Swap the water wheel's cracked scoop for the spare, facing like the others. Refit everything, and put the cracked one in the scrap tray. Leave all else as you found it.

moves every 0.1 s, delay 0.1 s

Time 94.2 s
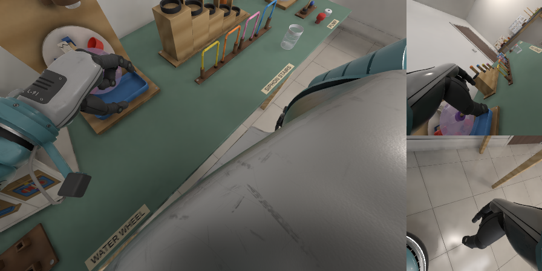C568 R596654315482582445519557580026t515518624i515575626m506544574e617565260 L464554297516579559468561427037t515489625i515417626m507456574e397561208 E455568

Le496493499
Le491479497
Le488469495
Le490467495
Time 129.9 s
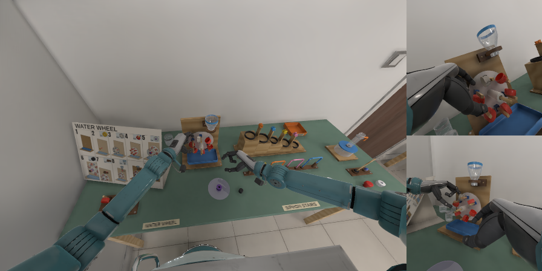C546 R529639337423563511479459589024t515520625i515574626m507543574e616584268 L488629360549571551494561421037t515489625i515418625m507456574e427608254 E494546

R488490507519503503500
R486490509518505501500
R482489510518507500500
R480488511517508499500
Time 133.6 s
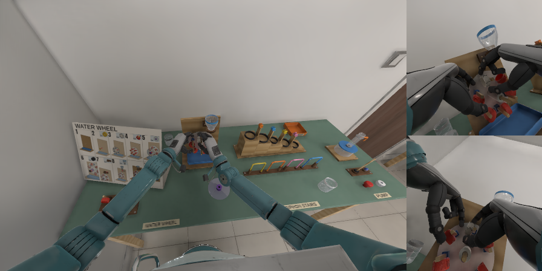C546 R498625362444536575495409541020t515522625i515571626m507543574e570611264 L488629360549571551494561421037t515489625i515418625m507456574e427608254 E494546

Rt500505500i500493500
Rt500505500i500493500
Rt501506499i501492498
Rt501519494i503480493m500500498
Rt503532488i506469486m500500497
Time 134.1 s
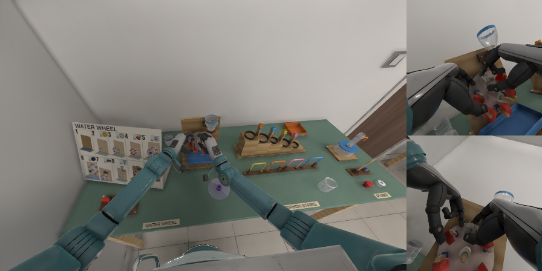C546 R498625362444536575495409541013t515526625i515565626m507543574e570611264 L488629360549571551494561421037t515489625i515418625m507456574e427608254 E494546

Rt504535485i507465483m500500497
R500501500t504536485i507464483m500500497
Rm500500497
Rm500500497 Li500497501
Rm500500497
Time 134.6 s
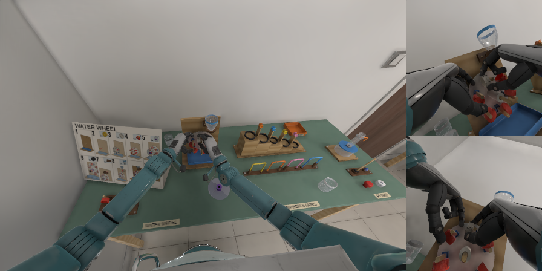C546 R498625362444536575496409541012t515527624i515564626m507543570e570611264 L488629360549571551494561421037t515489625i515418625m507456574e427608254 E494546

R500501499
R500500496m500500497
R501500493
R501500492i507464482m500500497
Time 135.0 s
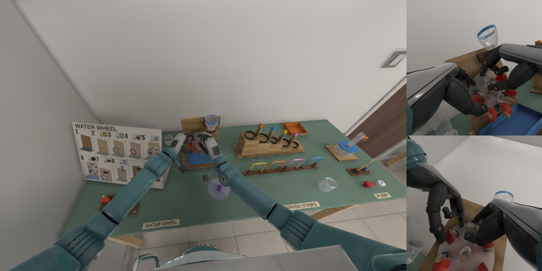C546 R498625361444536575495409541012t515528624i515565626m507544566e570611263 L488629360549571551494561421037t515489625i515418626m507456574e427608254 E494546

R501500493 Li500496499
R501500491
R501500492m500501499
hold
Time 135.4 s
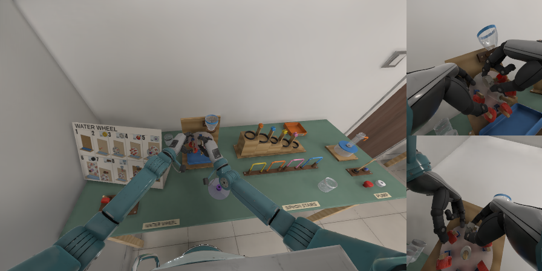C546 R499625357445536575495409541012t515528624i515565626m507544563e571612259 L488629360549571551494561421037t515489625i516418625m507456574e427608254 E494546

hold
R500500500 Li499497500
hold
hold
R501500493t504530488i506469486 L498497493
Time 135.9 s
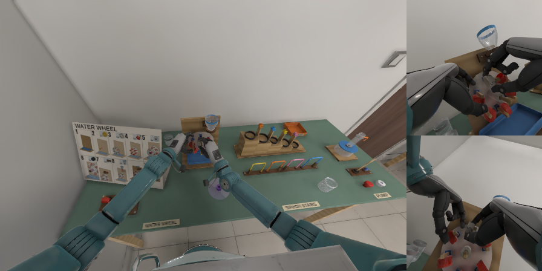C546 R499625356444536575495409541012t515528624i515565626m507544563e572612258 L488629360549571551494561421037t515489625i515417625m507456574e427608254 E494546

R502500485500499499500t503526491i505472489 L495493483i499497500
R503498480498496496500t502523492i504475490 L493493473502502501500i500501500
R503496480496493493500t502521493i504477491 L492495466504506504500i500503500
R504495483495490491500t502520494i504478493 L490501462506509507500
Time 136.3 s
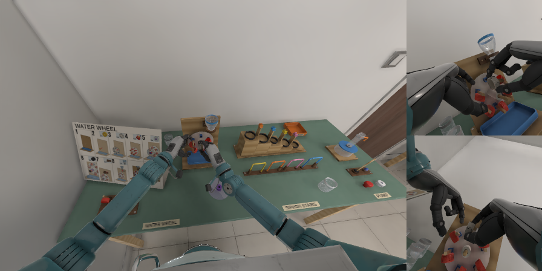C546 R500625350443540572490410543013t515527624i515565626m507544563e575613254 L486626351549570552491563423038t515489625i515416625m507456574e423609248 E494546

R504494486495488490500t502519494i504480493 L489506459508512508500
R506493485495488489500t502519495 L488509459509514509500
R508492482495487489500t501518495i502481493 L489509459509514509500
R512491474496487489500 L490509462508513509500
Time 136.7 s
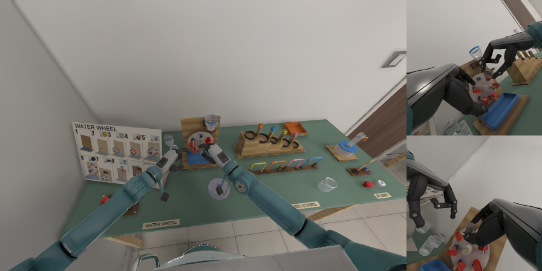C546 R502622342440555558469417546013t515526624i517564626m507544563e586611252 L481628334548571552470569434037t515489625i515418625m507456574e408606238 E494546

R515490467497487490500t502518495i502482494 L491508466507512508500
R512491465498488491500 L492506474506509506500
R507491470498489491500 L495504483504506504500
R502493479498492493500i503483495e516489501 L498502492502504502500
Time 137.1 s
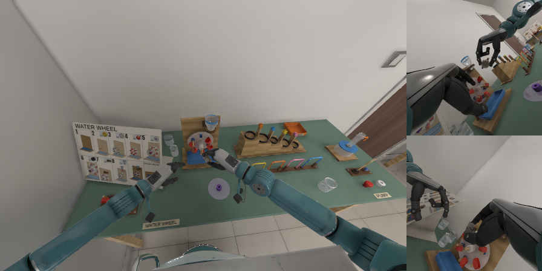C546 R507619328440566545448425541013t515526624i515564626m507544563e603603252 L478631321548570552453571447037t515489625i515418625m507456574e397600232 E494546

R500496487498495495500t501517496e508495501
R500498493499497497500e504497501
Re502498501
hold
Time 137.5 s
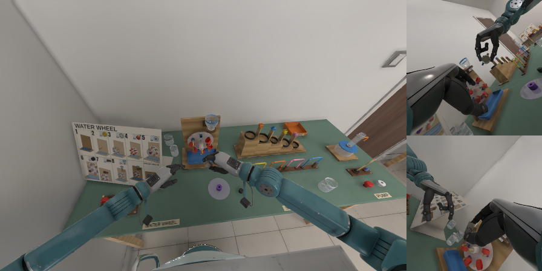C546 R508617323442571539441430539013t515526624i516565626m507544563e608599252 L477631319549570551451571449037t515489625i515418625m507456574e395598231 E494546

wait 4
R499499500
hold
hold
hold
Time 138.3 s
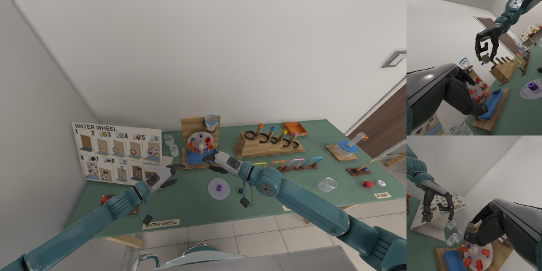C546 R508617323442571539441430539013t515526625i516565626m507544563e608599252 L477631319549571551451571449037t515489625i515418625m507456574e395598231 E494546

B500497502
B501489507
B503478515
B505467523
B506457529
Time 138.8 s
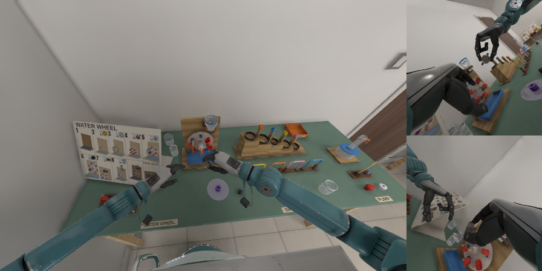C546 R508617323442571539441430539013t515526625i516565626m507544563e608600252 L478631320549570551451571449037t515489625i515418625m507456574e396598232 E494546

B507448534
B508443538
B509440541
B509438542
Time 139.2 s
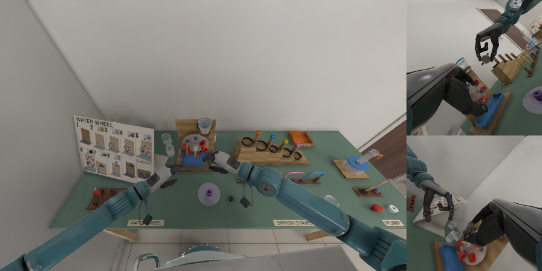C546 R508617323442571539441430539013t515526625i516565626m507544563e608600252 L477631319549570551451571449037t515489625i515418625m507456574e395598232 E494546

B509438541
L500500500 B508442539
B508447536
B507454531
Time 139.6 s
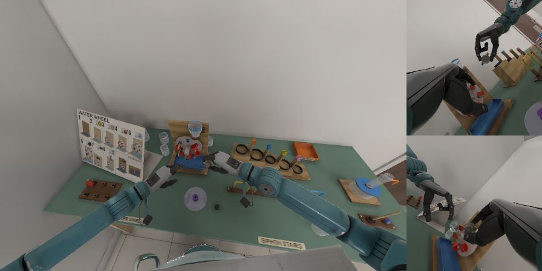C546 R507617323441571539441430539013t515526625i516565626m507544563e607599252 L477631319549571551451571449037t515489625i515418625m507456574e394598231 E494546

B505463525
B503474518
B502485511
R498500500
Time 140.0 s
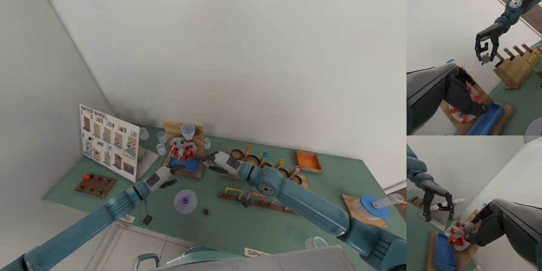C546 R507617323441571539441429539013t515526625i516565626m507544563e607599252 L477631319549571551451571449037t515489625i515418625m507456574e394598231 E494546

hold
hold
hold
hold
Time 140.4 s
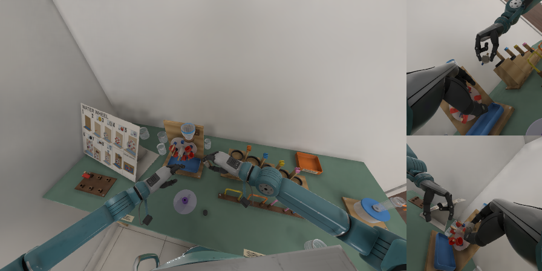C546 R508617323442571539441430539013t515526625i516565626m507544563e608599252 L477632319549570551451571449037t515489625i515418625m507456574e395598231 E494546

hold
hold
R509494502498502499500
R520488504495505498500
